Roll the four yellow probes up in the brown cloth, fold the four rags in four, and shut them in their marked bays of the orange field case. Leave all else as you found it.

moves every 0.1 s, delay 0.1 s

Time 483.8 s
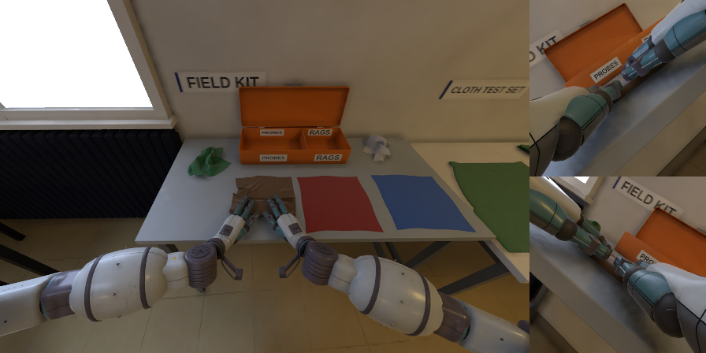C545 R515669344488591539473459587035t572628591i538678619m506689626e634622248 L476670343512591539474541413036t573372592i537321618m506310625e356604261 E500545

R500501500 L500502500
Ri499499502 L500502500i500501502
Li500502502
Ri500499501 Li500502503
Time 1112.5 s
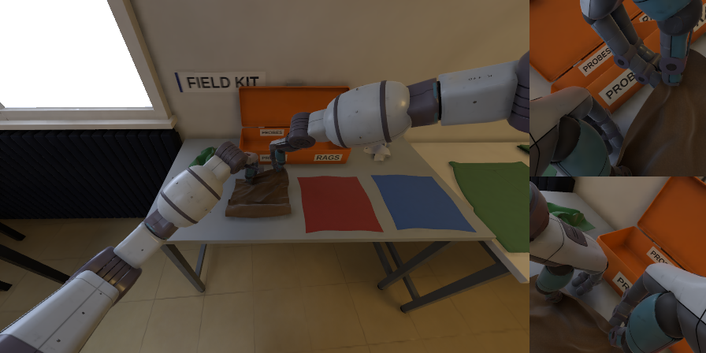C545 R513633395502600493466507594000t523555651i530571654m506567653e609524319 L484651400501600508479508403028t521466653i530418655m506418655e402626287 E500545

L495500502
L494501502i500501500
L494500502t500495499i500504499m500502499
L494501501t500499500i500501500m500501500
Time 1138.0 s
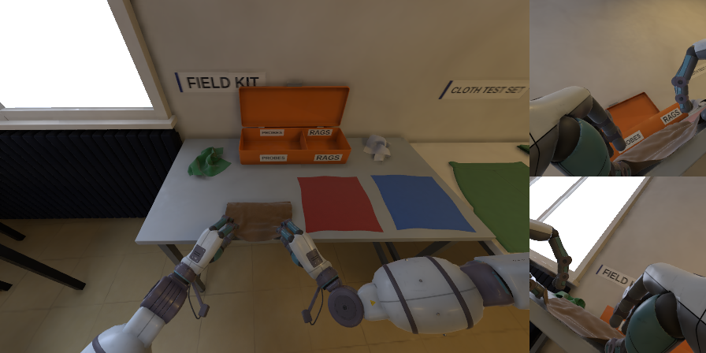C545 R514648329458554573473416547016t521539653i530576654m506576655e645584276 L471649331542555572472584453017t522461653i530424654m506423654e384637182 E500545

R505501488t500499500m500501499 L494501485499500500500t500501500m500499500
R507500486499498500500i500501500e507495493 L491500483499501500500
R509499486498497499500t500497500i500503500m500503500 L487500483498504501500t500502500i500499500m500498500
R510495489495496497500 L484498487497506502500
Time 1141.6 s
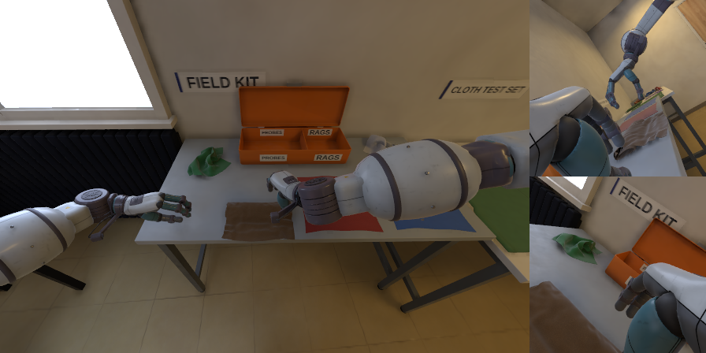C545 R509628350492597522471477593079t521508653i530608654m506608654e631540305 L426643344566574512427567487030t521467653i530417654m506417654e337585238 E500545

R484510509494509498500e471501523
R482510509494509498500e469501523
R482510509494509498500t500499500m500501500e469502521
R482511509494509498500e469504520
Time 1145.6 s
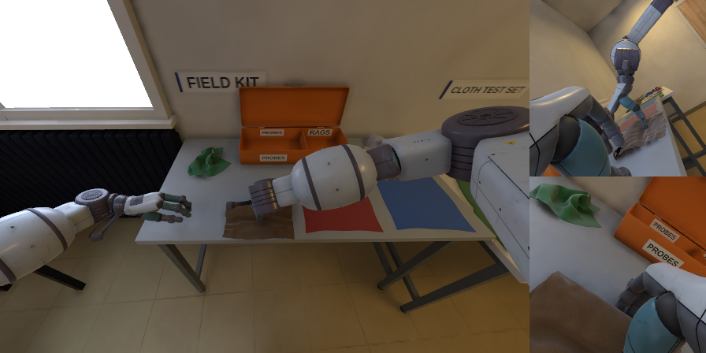C545 R494651357500600501500499600069t521514653i530603654m506606654e602553323 L426643344566574512427567487030t521467653i530417654m506417654e337585238 E500545

Rt500499500i500499500m500499500
Rm500497500
Rt500499500i500499500
Rm500499500
Rt500505500i500496500m500499500
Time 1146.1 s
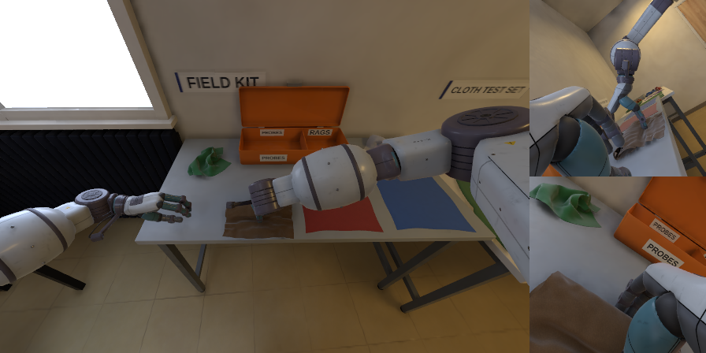C545 R494651357500600501500499600065t521515653i530600654m506602655e602553323 L426643344566574512427567487030t521467653i530417654m506417654e337585238 E500545

Rt500509500i500494500m500498500
Rt500509500
Rt501508499i500495499m500497499
Rt501507499i500495499m500496499
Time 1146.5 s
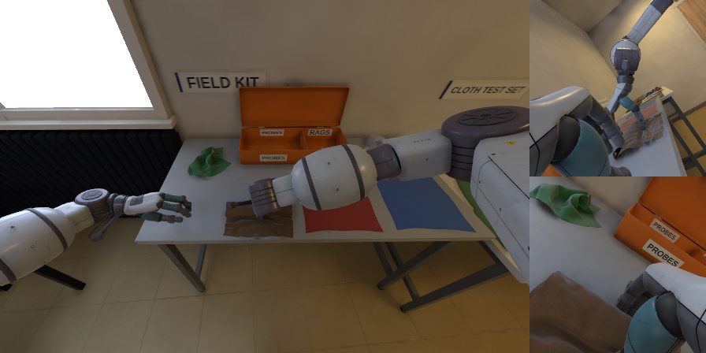C545 R494651357500600501500499600054t521523653i530594654m506600655e602553323 L426643344566574512427567487030t521467653i530417654m506417654e337585238 E500545

Rm500496500
Rt500504500i500496500m500496500
Rt500504500i500496500
Rt500505500i500495500m500497500
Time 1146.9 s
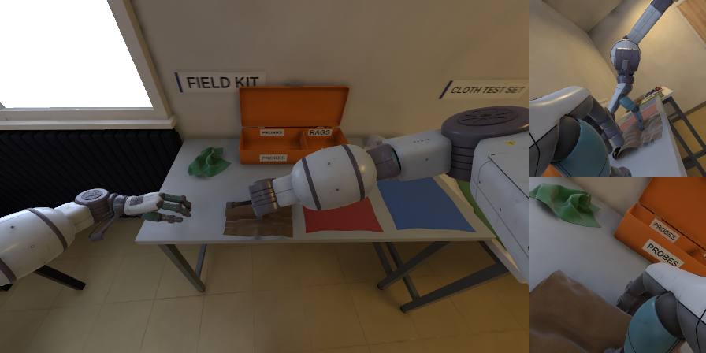C545 R494651357500600501500499600046t522526653i530592654m506595654e602553323 L426643344566574512427567487030t521467653i530417654m506417654e337585238 E500545

Rt500506499
Ri500494500m500498500
Rt500507499m500498500
hold
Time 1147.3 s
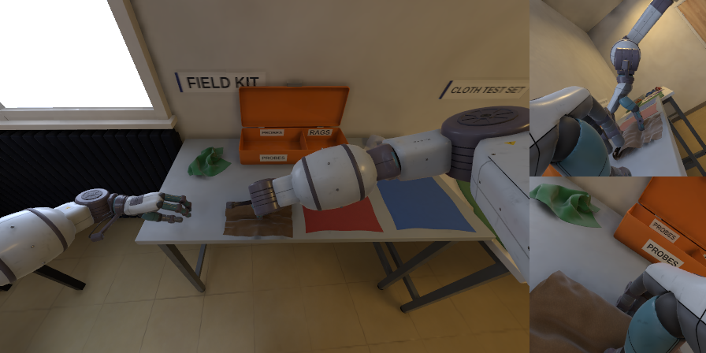C545 R494651357500600502500498600045t521527653i530591655m506593654e602553323 L426643344566574512427567487030t521467653i530417654m506417654e337585238 E500545

Rt501507499i500494499m500498500
Rt501508499i500494499m500498500
hold
hold
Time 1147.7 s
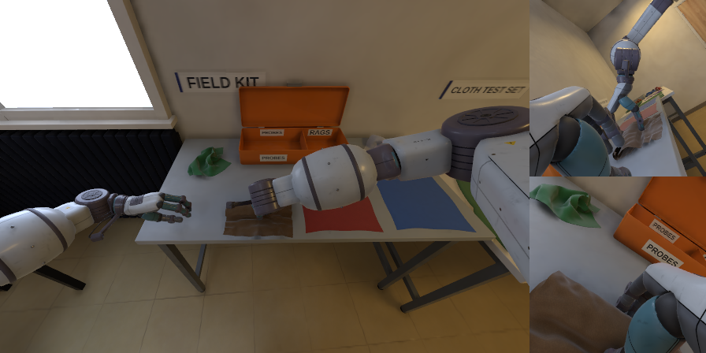C545 R494651357500600502500498600044t521527653i530590655m506592654e602553323 L426643344566574512427567487030t521467653i530417654m506417654e337585238 E500545

hold
Ri499494499
hold
hold
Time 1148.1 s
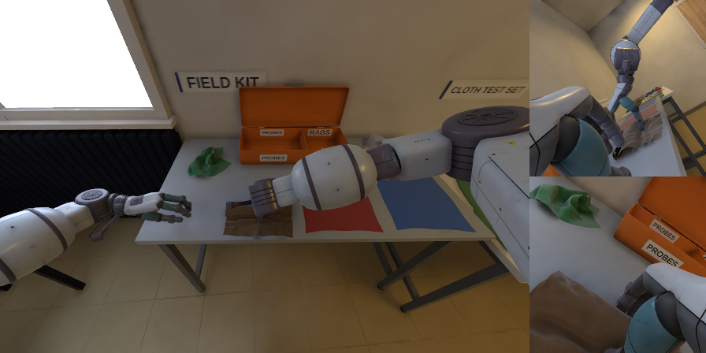C545 R494651357500600502500498600044t521527653i530590655m506592654e602553323 L426643344566574512427567487030t521467653i530417654m506417654e337585238 E500545

R500501500500501500500
Rm500498499
hold
hold
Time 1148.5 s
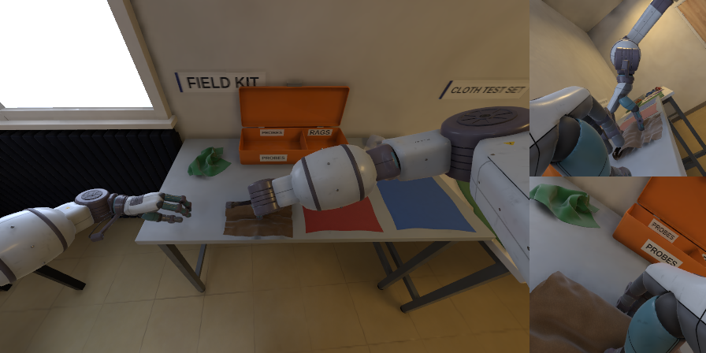C545 R494651357500600502501498600043t521527653i529590655m506592654e601553323 L426643344566574512427567487030t521467653i530417654m506417654e337585238 E500545

Ri500494499m500498500
hold
hold
hold
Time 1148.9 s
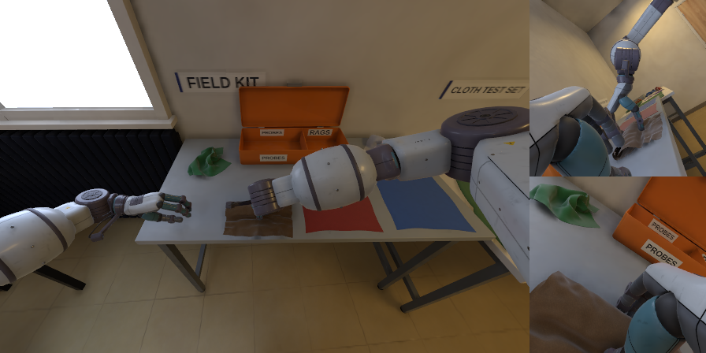C545 R494651357500600502501498600043t521527653i530590655m506592654e601553324 L426643344566574512427567487030t521467653i530417654m506417654e337585238 E500545

hold
Ri500494499
Rt501510499i500493499
R500500500i500492499m500498500
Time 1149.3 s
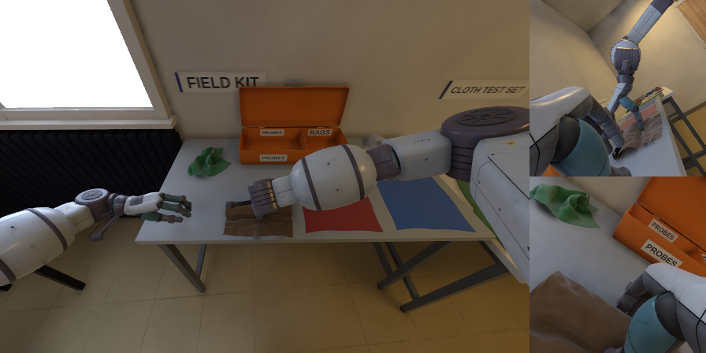C545 R494651357500600502501498600043t521527653i530590654m506591654e601553324 L426643344566574512427567487030t521467653i530417654m506417654e337585238 E500545

R500499500
R500498500t501511498m500497499
R500497500t501509498
R500496501500499500500t501506499i500496499m500499500
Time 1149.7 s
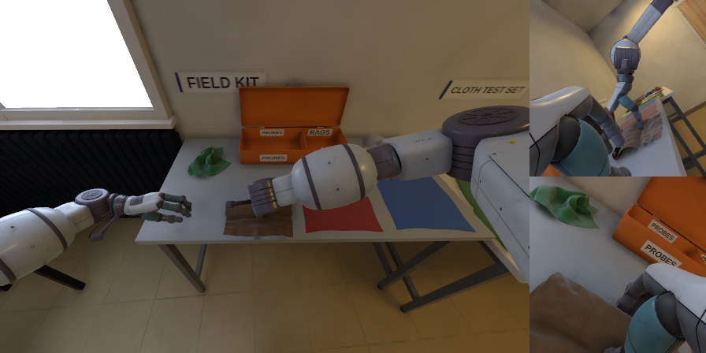C545 R494650357500600502501498600040t521528653i530588654m506590654e602553324 L426643344566574512427567487030t521467653i530417654m506417654e337585238 E500545

R500496501
R500496500i500497500
R500495500t500505500i500497500m500499500
R500495500t500505500i500496500m500498500
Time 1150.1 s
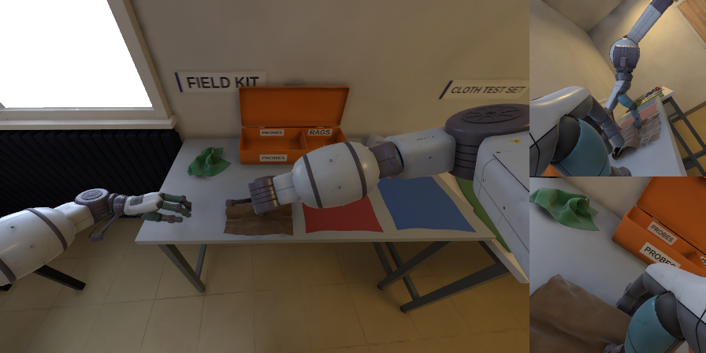C545 R494648357500600502500498600034t522533652i530585654m506590654e602552323 L426643344566574512427567487030t521467653i530417654m506417654e337585238 E500545

R500495500t500505499i500496499m500497499
R500496500t500506498i500495499m500496499
R500497500t500506498i500495499m500496499
R500498500t500504499m500497500
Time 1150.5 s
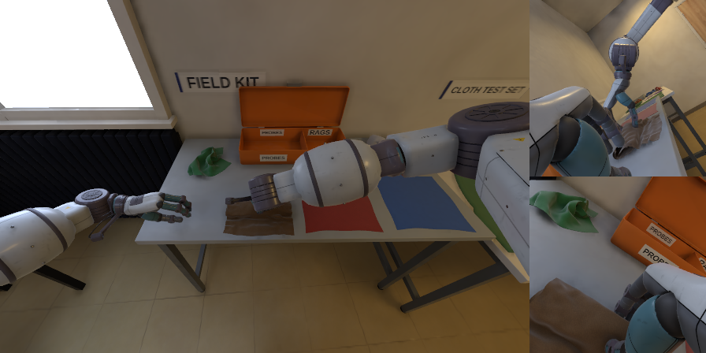C545 R494646357500600502500498600023t522540651i530579653m506586653e603551323 L426643344566574512427567487030t521467653i530417654m506417654e337585238 E500545

hold
Rt500502500i500499500m500499500
Rt500501500m500499500
Rt500498501i500500501
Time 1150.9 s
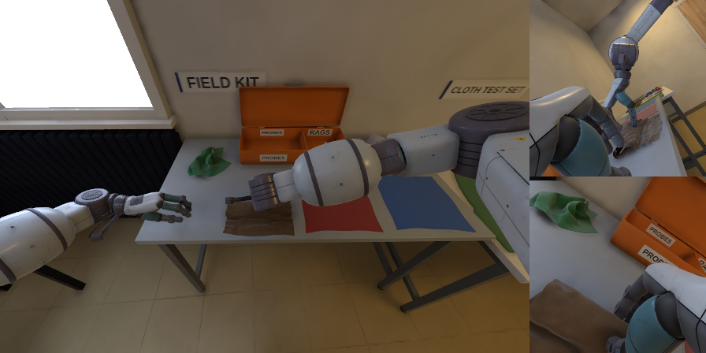C545 R494646357500600502500498600017t522543651i530577653m506584653e603551323 L426643344566574512427567487030t521467653i530417654m506417654e337585238 E500545

Rt500496502i500501501m500500501
Rt500499501i500499500m500499501
Rt500502500m500498500
Rt500505499i500497499m500497499
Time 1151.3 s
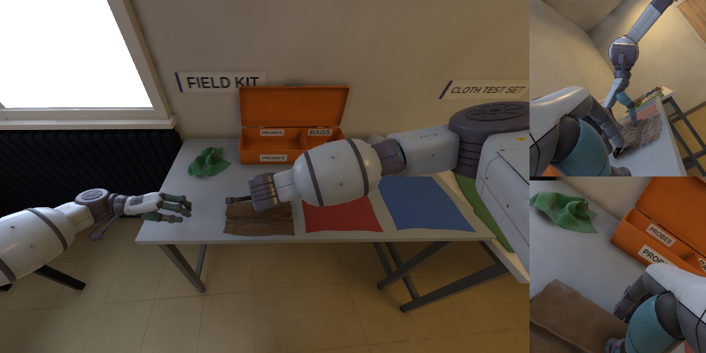C545 R494646357500600502500498600019t522540652i530577654m506583654e603551323 L426643344566574512427567487030t521467653i530417654m506417654e337585238 E500545

Rt500505499i500497500
Rt500505499i500496500m500497500
Rt500505499i500496499
Rm500498500
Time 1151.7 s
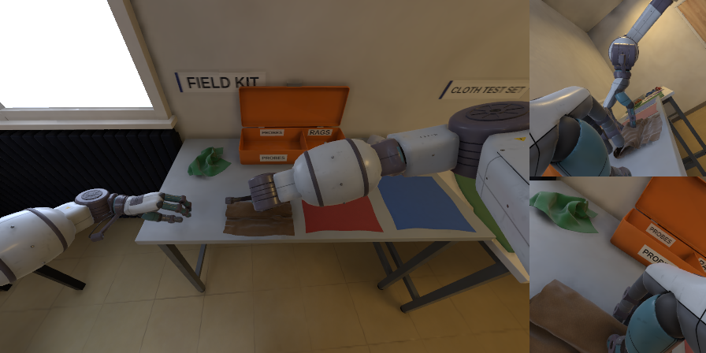C545 R494646357500600502500498600010t522546651i530573653m506579653e603551323 L426643344566574512427567487030t521467653i530417654m506417654e337585238 E500545

Rt500501500i500498500m500498500
R500500500499500499500t500498500i500500501m500499500
Rt500497501i500501501
R500501500500500500500t500497501
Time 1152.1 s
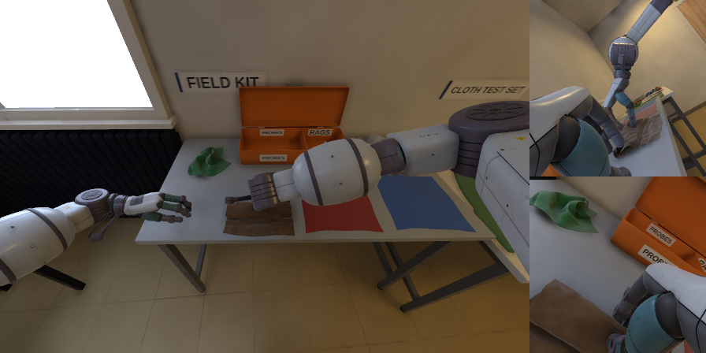C545 R494646357501600501500499600009t522546651i530573654m506578654e603550323 L426643344566574512427567487030t521467653i530417654m506417654e337585238 E500545

Rt500497501i500501500
Rt500498501m500501501
Ri500501500
Rt500499501
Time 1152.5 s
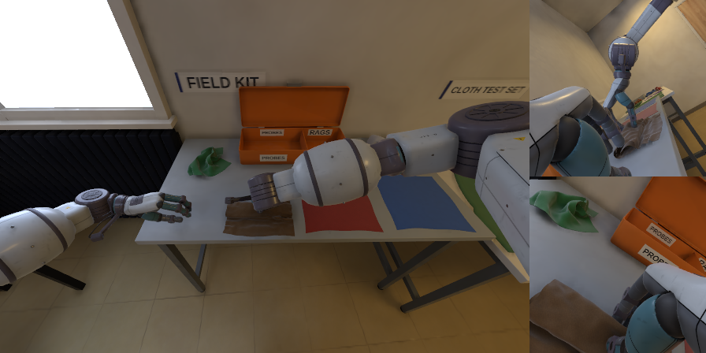C545 R494646357500600502500498600014t522542653i530574654m506579654e603551323 L426643344566574512427567487030t521467653i530417654m506417654e337585238 E500545

R500499500
R500498500
R500497500m500499500
R500496500
R500496500
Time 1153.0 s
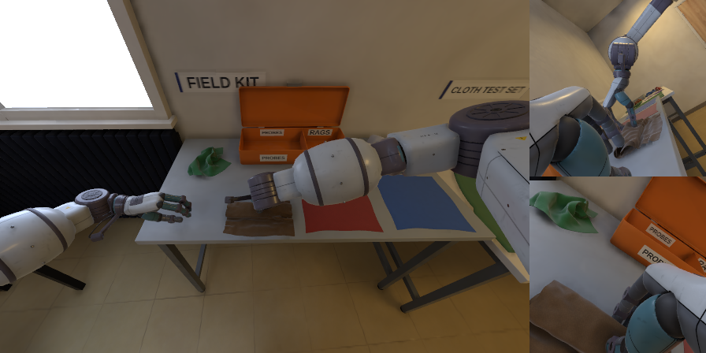C545 R494645357500600502500498600014t521542653i530574654m506578654e603550323 L426643344566574512427567487030t521467653i530417654m506417654e337585238 E500545

R500495500t500497500i500503501
R500495500t500496500i500504501
R500496500m500501500
Ri500501500
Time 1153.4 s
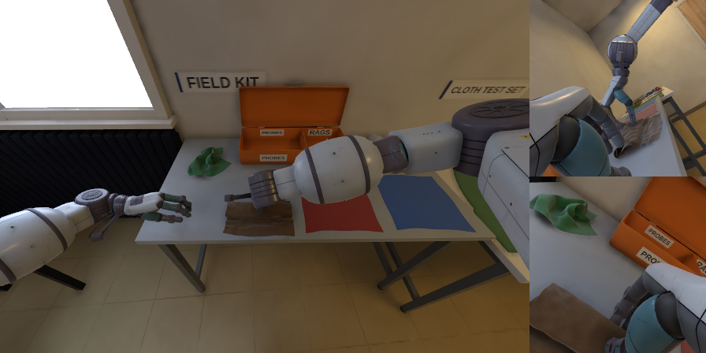C545 R494643357500600502500498600018t521539653i530578655m506578654e603549323 L426643344566574512427567487030t521467653i530417654m506417654e337585238 E500545

hold
Rt500498500i500502500m500501500
Rt500497500i500503500m500502500
Rm500502500
hold
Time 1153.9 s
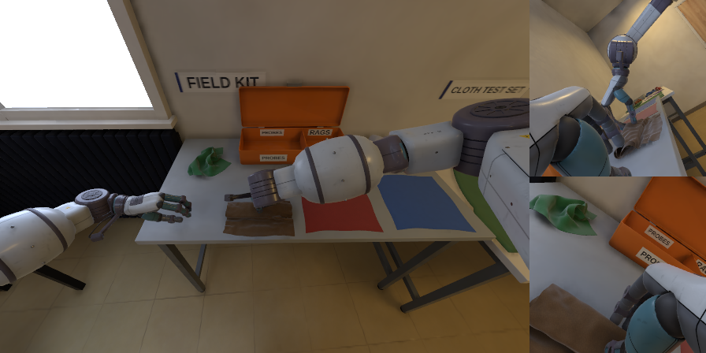C545 R494643357500600502500498600024t521536653i530580655m506580654e603549323 L426643344566574512427567487030t521467653i530417654m506417654e337585238 E500545

Rt500498500i500501500m500502500
Rt500497500i500503500m500503500
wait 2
Rt500499500i500501500m500501500
Rt500497500i500503500m500503500
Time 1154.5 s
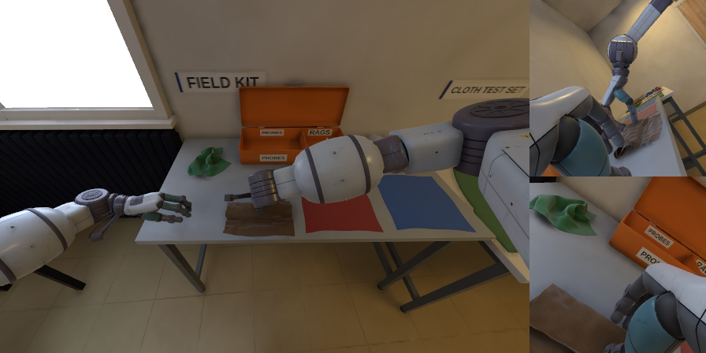C545 R494643357500600502500498600031t521532653i530584655m506584655e603549323 L426643344566574512427567487030t521467653i530417654m506417654e337585238 E500545

hold
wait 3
Rt501498500i500501500m500502500
Rt501497500i500503500m500503500
hold
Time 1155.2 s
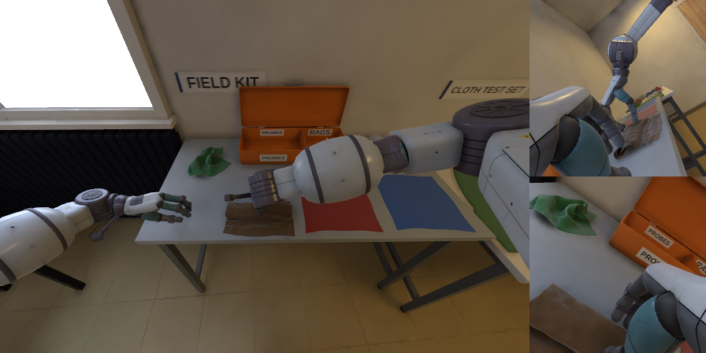C545 R494643357500600502500498600037t521529653i530587655m506587655e603549323 L426643344566574512427567487030t521467653i530417654m506417654e337585238 E500545

Rt500498500
Ri500501500m500501500
Rt500497500i500503500m500503500
Rt500497500
hold
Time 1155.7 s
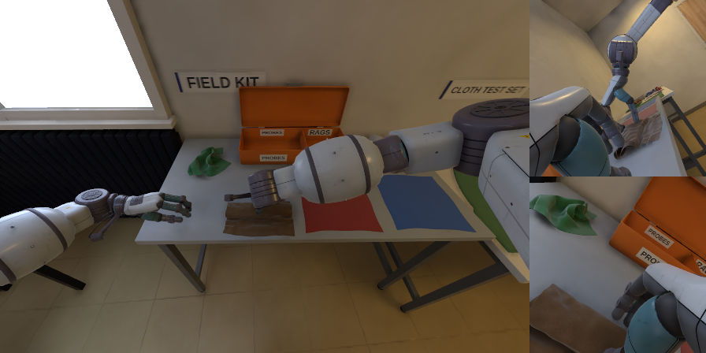C545 R494643357500600502500498600044t521526653i530590655m506590655e603549323 L426643344566574512427567487030t521467653i530417654m506417654e337585238 E500545

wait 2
Rt500498500i500501500m500502500
Rt500497500i500503500m500503500
hold
R500500499
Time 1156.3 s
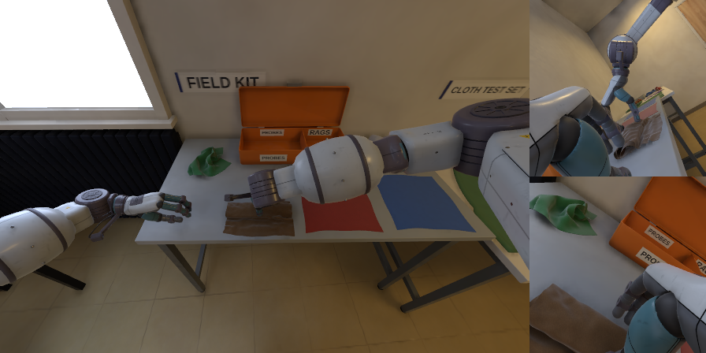C545 R494643357500600502500498600052t521522653i530594655m506594655e603549323 L426643344566574512427567487030t521467653i530417654m506417654e337585238 E500545

Rt500498500i500501500m500501500
Rt500497500i500503500m500503500
hold
hold
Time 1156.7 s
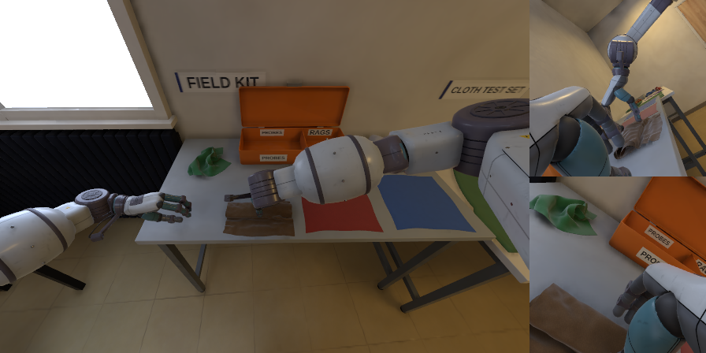C545 R494643357500600502500498600057t521520653i530597655m506597655e603549323 L426643344566574512427567487030t521467653i530417654m506417654e337585238 E500545

hold
hold
Rt500498500i500501500m500501500
Rt500496500i500503500m500503500
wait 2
Ri500501500m500501500
Rt501497500i500503500m500503500
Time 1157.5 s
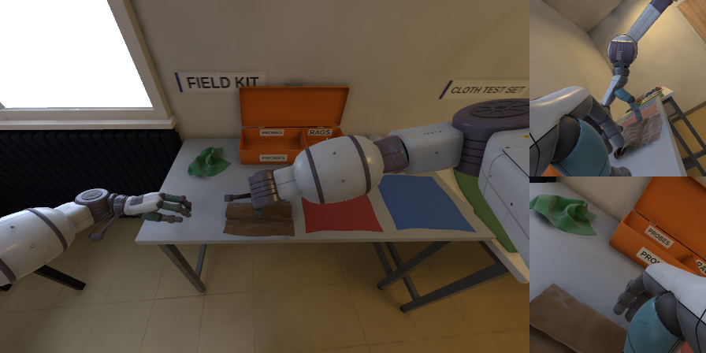C545 R494643357500600502500498600065t521515653i530601655m506601655e603549323 L426643344566574512427567487030t521467653i530417654m506417654e337585238 E500545

hold
Rt500498500
Rt500499500i500501500m500501500
Rt500497500i500503500m500503500
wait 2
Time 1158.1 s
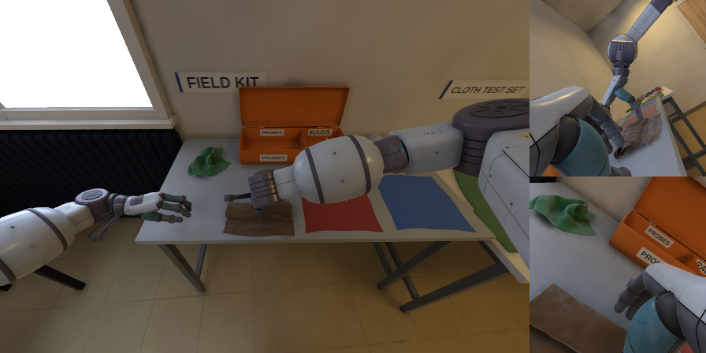C545 R494643357500600502500498600073t521511653i530605655m506605655e603549323 L426643344566574512427567487030t521467653i530417654m506417654e337585238 E500545

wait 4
R500501500
R500503500
R500505500
R500507500
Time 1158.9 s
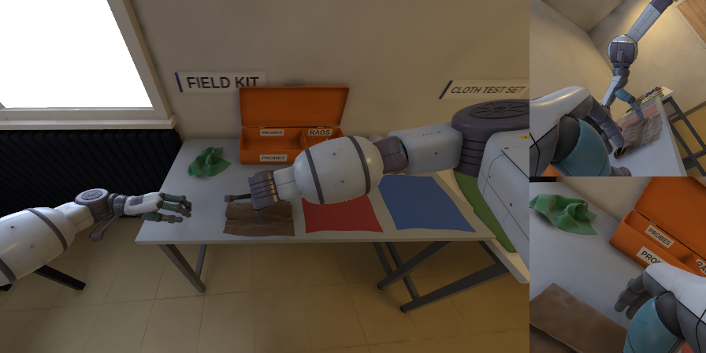C545 R494644357500600501500499600075t521510653i530606655m506606655e603550323 L426643344566574512427567487030t521467653i530417654m506417654e337585238 E500545

R500509500
R500510500
R500509500
R500508500
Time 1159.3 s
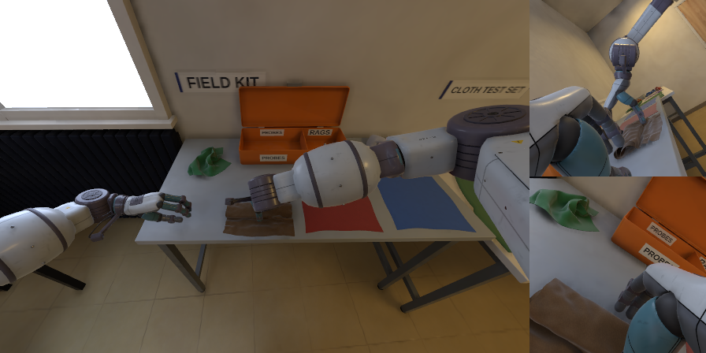C545 R494647357500600501500499600075t521510653i530606655m506606655e603552323 L426643344566574512427567487030t521467653i530417654m506417654e337585238 E500545

R500506500500500501500
R500504500
Re499498501
hold
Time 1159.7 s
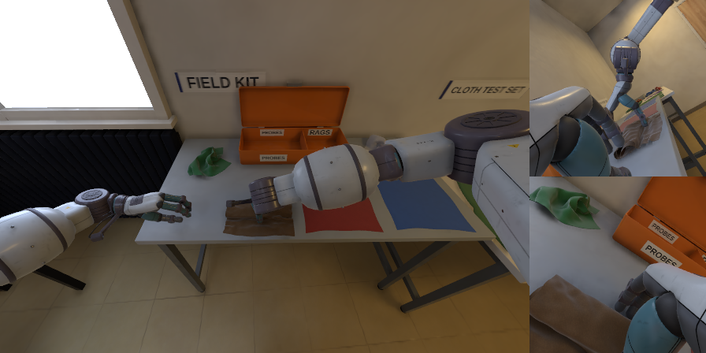C545 R494650357499600501500499600075t521510653i530606655m506606655e603554323 L426643344566574512427567487030t521467653i530417654m506417654e337585238 E500545

hold
R500500500
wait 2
R500501500
R500502500
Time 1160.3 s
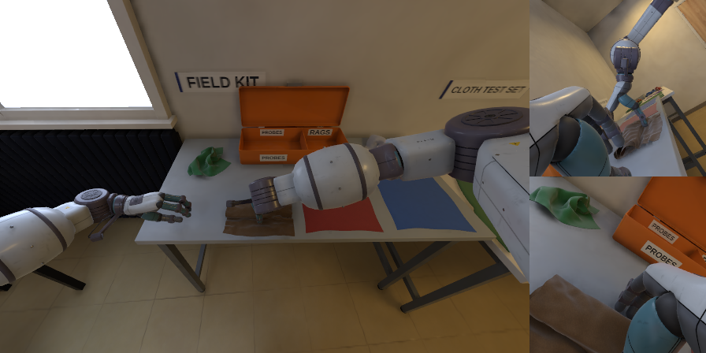C545 R494649357499600501500499600075t521510653i530606655m506606655e603553323 L426643343566574512427567487030t521467653i530417654m506417654e337584238 E500545

R500503500
R500503500
R500503500501500500500
R500503500
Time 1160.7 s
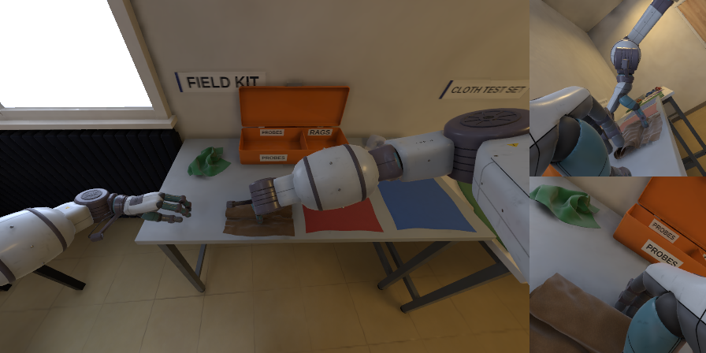C545 R494650357499600501500499600075t521510653i530606655m506606655e603554323 L426643343566574512427567487030t521467653i530417654m506417654e337584238 E500545

R500503500
R500500500
hold
hold
hold
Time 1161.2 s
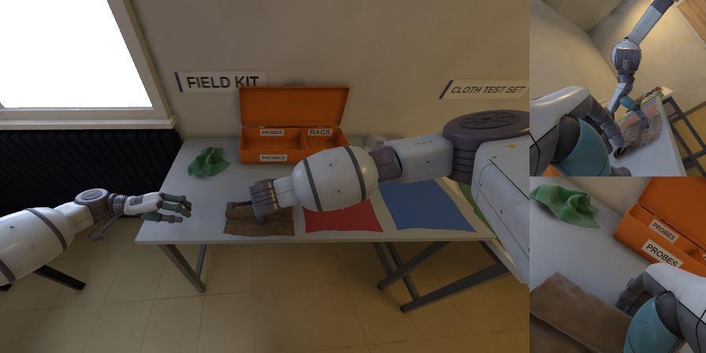C545 R494651357499600502500498600075t521510653i530606655m506606655e603554323 L426643343566574512427567487030t521467653i530417654m506417654e337585238 E500545

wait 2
Rt500502500m500499500
Rt500503500
R500501500t500507500i500497500m500498500
Rt500503500i500499500m500498500
Rm500499500
Rt500506500i500497500m500497500
Rt500501500i500498500
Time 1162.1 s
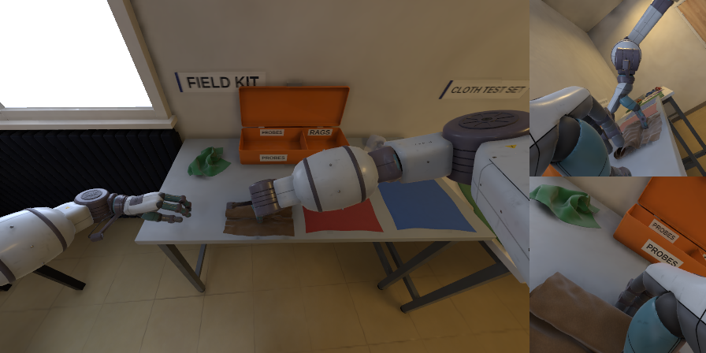C545 R494651357499600502500498600070t521514653i530604655m506604655e603554323 L426643344566574512427567487030t521467653i530417654m506417654e337585238 E500545

Ri500501500m500499500
Rt500504500i500498500m500498500
Rt500502500m500497500
Ri500496500m500497500
Rt500503500i500498500
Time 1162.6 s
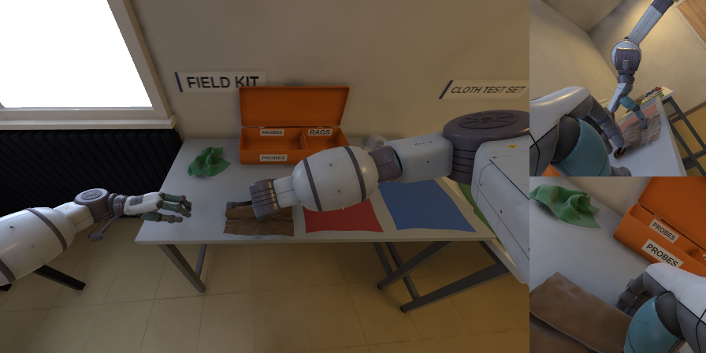C545 R494651357499600502500498600063t521517653i530601655m506600655e603554323 L426643344566574512427567487030t521467653i530417654m506417654e337585238 E500545

Rt501509499i500495499m500497499
Rt501515499i500492499m500495499
Rt501514499i500492499m500495499
Ri500494500m500495500
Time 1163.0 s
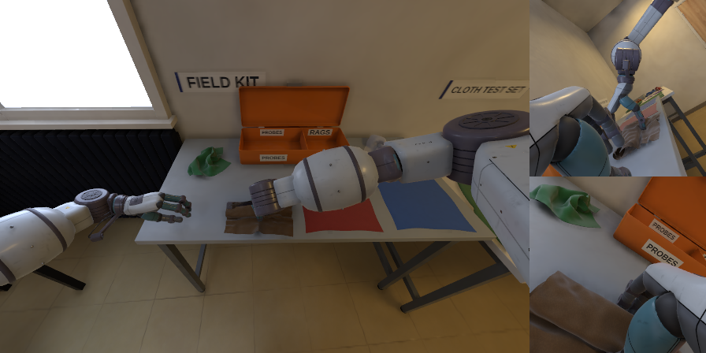C545 R494651357499600502500498600051t522524653i530595654m506596654e603554323 L426643343566574512427567487030t521467653i530417654m506417654e337585238 E500545

Rt500504500m500496500
Rt500502500i500498500
Rt499499500m500498500
R500501500500500499500t499497500i500499500
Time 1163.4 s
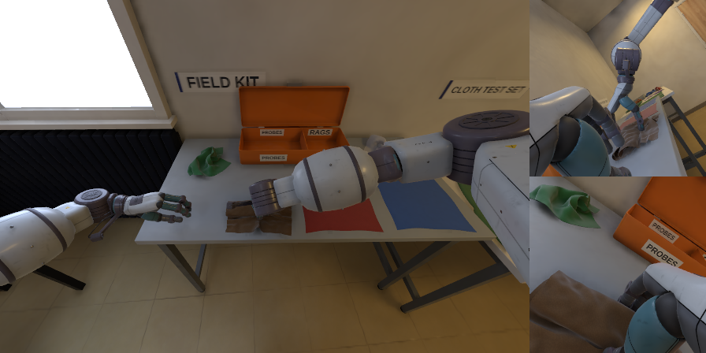C545 R494651357499600502500498600045t522528653i530592654m506594654e603554323 L426643344566574512427567487030t521467653i530417654m506417654e337585238 E500545

Rt499498500m500499500
Rt499500500i500501500
Rt500506500i500497500m500498500
Rt501511498i500493499m500497499
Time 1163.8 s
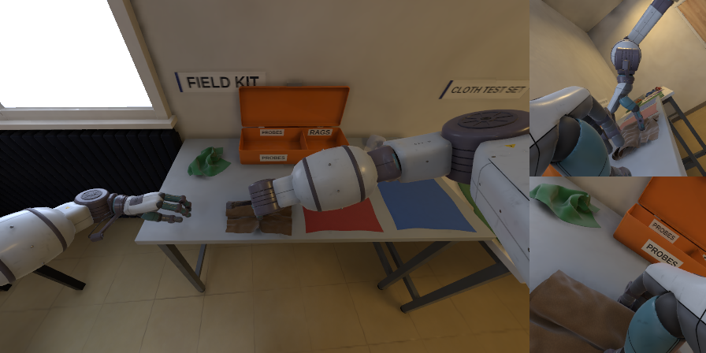C545 R494651357500600502500498600046t521526653i530592654m506593654e602554323 L426643343566574512427567487030t521467653i530417654m506417654e337585238 E500545

Rt501514498i500491499m500495499
Rm500495499
R500500500t501513498
Rt501514497i500491498m500495499
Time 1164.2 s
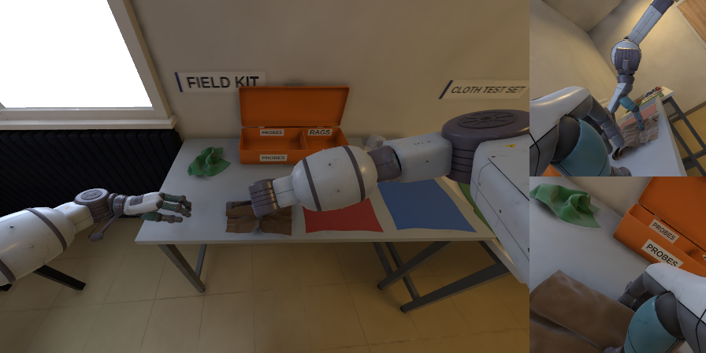C545 R494651357500600502500498600043t522528653i530591655m506592654e602554323 L426643344566574512427567487030t521467653i530417654m506417654e337585238 E500545

Rm500495499
R500501500i499490498
hold
hold
hold
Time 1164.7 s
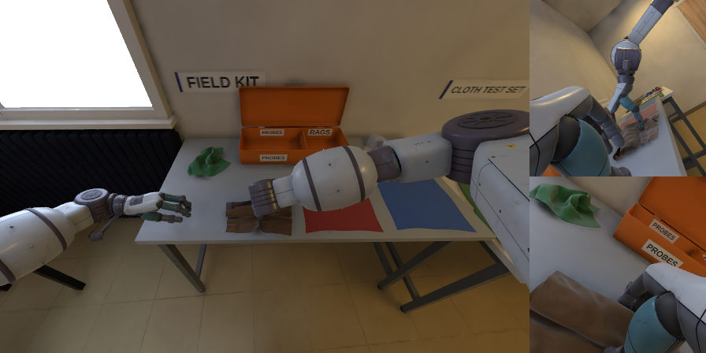C545 R494651357500600502500498600042t522529653i529591654m505591654e602554323 L426643343566574512427567487030t521467653i530417654m506417654e337584238 E500545

hold
hold
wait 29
Rt501519496i500487498m501493499
Rt502523495i500484497m501492498
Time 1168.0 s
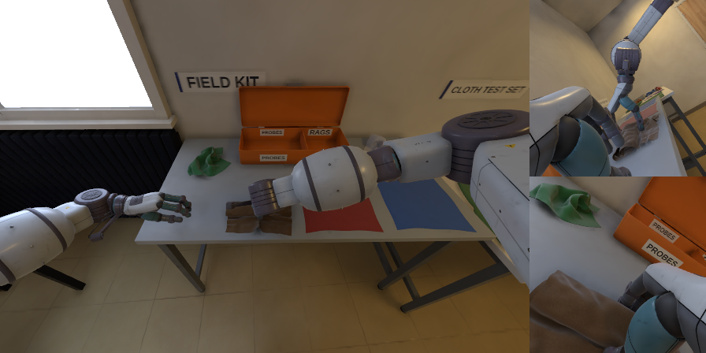C545 R494651357500600502500498600042t522529653i529591654m505591654e602554323 L426643343566574512427567487030t521467653i530417654m506417654e337585238 E500545

hold
hold
Rt502523494i500483496
Rm500491498
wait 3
